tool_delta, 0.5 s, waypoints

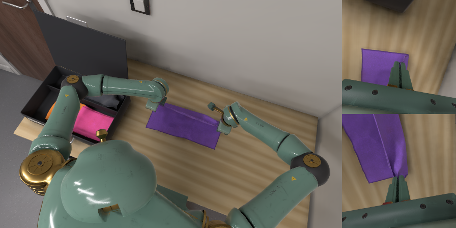R 243 946 384, -1 98 21, 37 -20 91, 3. L -56 945 487, -8 97 24, 38 -19 90, 2. Base. Camera 1838, 2 91 41, 100 -2 0

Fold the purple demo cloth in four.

R498457520490500500497 L495457520491500500498 B500500500
